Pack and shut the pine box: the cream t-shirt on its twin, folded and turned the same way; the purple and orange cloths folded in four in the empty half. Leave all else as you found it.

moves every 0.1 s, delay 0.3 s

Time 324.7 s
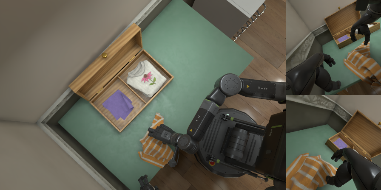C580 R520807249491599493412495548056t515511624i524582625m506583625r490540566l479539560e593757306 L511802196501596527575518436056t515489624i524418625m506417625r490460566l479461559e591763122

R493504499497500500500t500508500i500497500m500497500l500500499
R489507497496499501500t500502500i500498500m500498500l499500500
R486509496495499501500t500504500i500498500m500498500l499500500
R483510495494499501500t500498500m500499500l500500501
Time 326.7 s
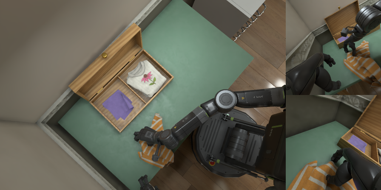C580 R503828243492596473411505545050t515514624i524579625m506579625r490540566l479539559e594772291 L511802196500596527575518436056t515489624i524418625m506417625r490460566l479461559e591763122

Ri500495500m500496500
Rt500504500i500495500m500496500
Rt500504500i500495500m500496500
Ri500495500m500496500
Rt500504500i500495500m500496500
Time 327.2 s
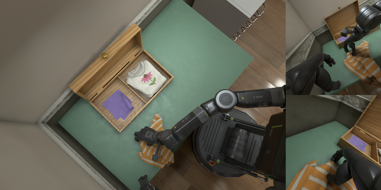C580 R503828243492596473411505545040t515519624i524573625m506575625r490540566l479539559e594772291 L511802196501596527575518436056t515489624i524418625m506417625r490460566l479461559e591763122

Rt500504500i500495500m500496501
Rt500504500i500495500m500496501
Rt500504500i500495500m500496500
Rt500505500i500495500m500495500
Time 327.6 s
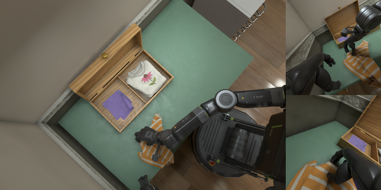C580 R503828243492596473411505545031t515523624i524566625m506571625r490540566l479539559e594772291 L511802196501596527575518436056t515489624i524418625m506417625r490460566l479461559e591763122

Rt500505500i500495500m500495500
Rt499505500i500494500m500495500
Rt499505500i500494500m500495500
Rt500505500i500494500m500495500
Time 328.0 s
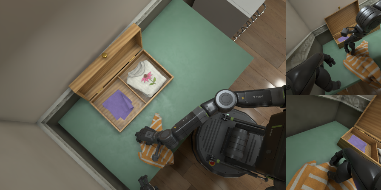C580 R503828243492596473411505545020t516528625i524560626m506566625r490540566l479539559e594772291 L511802196501596527575518436056t515489624i524418625m506417625r490460566l479461559e591763122

Rt500506500i500494500m500495500
Rt500506499i500494499m500495500
Rt500506499i500493498m500495500
Rt500506500m500495500
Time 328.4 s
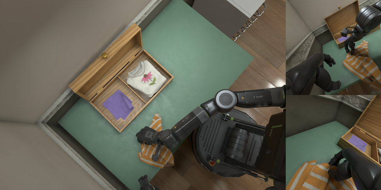C580 R503828243492596473411505545009t515533625i524554626m506559625r490540566l479539559e594772291 L511802196501596527575518436056t515489624i524418625m506417625r490460566l479461559e591763122

Rm500495500
Rt500506499m500495500
Rt500509499m500494500
Rt500504499m500494499
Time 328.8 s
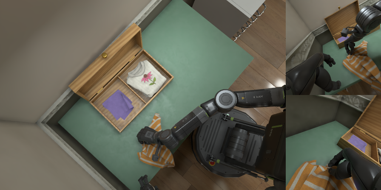C580 R503828243492596473411505545000t515536625i525549625m507554626r490540566l479539559e594772291 L511802196501596527575518436056t515489624i524418625m506417625r490460566l479461559e591763122

Rt500511497i497496499m499495498
Rt502526490i495490496m498489493r500501498l500500498
Rt504538481i494483492m498483489r500500497
Rt505540479i494481491m498482489l501500497
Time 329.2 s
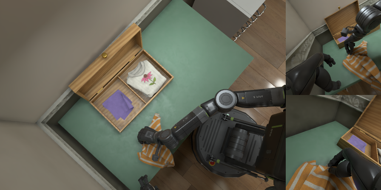C580 R503828243492596473411505545000t515537626i525550625m507551627r490540566l479539559e594772291 L511802196500596527575518436056t515489624i524418625m506417625r490460566l479461559e591763122

Rm499482489r500500497
R502501500501500501500r500500497l501501497
Rt506540479r500500497
R502500500501500501500r500500497l500500498
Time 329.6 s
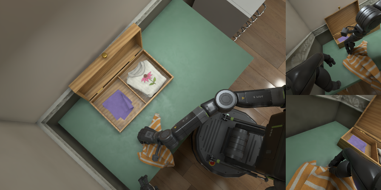C580 R503828243492596473411505545000t514538625i524549625m506550626r490540562l479539556e594772291 L511802196501596527575518436056t515489624i524418625m506417625r490460566l479461559e591763122

R502500501500500501500r500500497l500500498
Rl500500498e500498500
R502500501500500501500r499501498l500501498
R502500500501500502500
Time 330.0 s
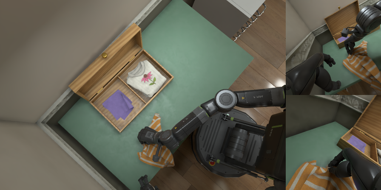C580 R503828243490596474411503545000t514539625i524549625m506550626r491540559l479540553e594772292 L511802196501596527575518436056t515489624i524418625m506417625r490460566l479461559e591763122

Rl500501499
R502500500501500501500r500502499l500501499
R501500500501500501500
hold
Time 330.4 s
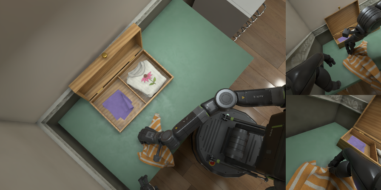C580 R503828243488596475411501545000t514539625i524549625m506550625r490541557l479541552e594772293 L511802196500596527575518436056t515489624i524418625m506417625r490460566l479461559e591763122

hold
R502500501
hold
hold
hold
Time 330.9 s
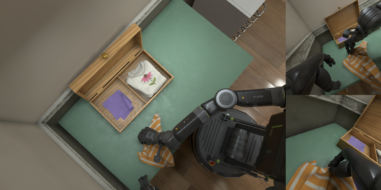C580 R503828243488596475411500545000t514539625i524549625m506550625r490542556l478541551e594772293 L511802196501596527575518436056t515489624i524418625m506417625r490460566l479461559e591763122

R504491501
R507483502501500499500
R508476503502500498500
R509474503502500498500
R509472502502500498500
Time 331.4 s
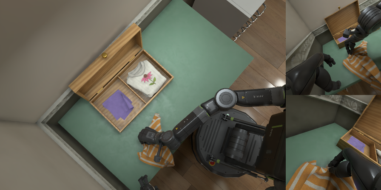C580 R503826243488596476411500545000t514539625i524549625m506550625r490542556l478541551e594770295 L511802196501596527575517436056t515489624i524418625m506417625r490460566l479461559e591763122

R510473503502500498500e499482507
R515475505502500498500
R520478506
R524479507501499498500
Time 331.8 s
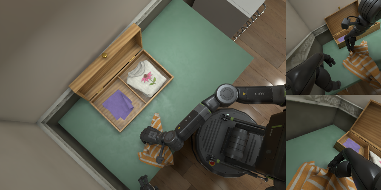C580 R506817244490597478411501545000t514539625i524549625m506550625r490542556l478541551e593764298 L511802196500596527575518436056t515489624i524418625m506417625r490460566l479461559e591763122

R525479507502499498500
R525479507502500498500
R526480506502500498500
R526479507502500498500
